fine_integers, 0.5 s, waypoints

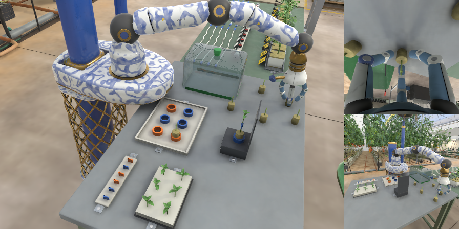R 687 251 33, 13 4 -99, -1 100 4, 38, tips 0 -27 146, 23 14 146, -23 14 146. Base. Camera 631 -802 719, -32 69 -65, 90 44 3
68651,25086,3315,-39,30155,639,3812,0,-2714,14636,2321,1353,14642,-2344,1375,14634,0,0,0

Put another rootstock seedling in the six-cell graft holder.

68698,25062,3310,-26,30147,641,2937,0,-2314,14636,1921,1153,14642,-1944,1175,14634,-3,-4,0
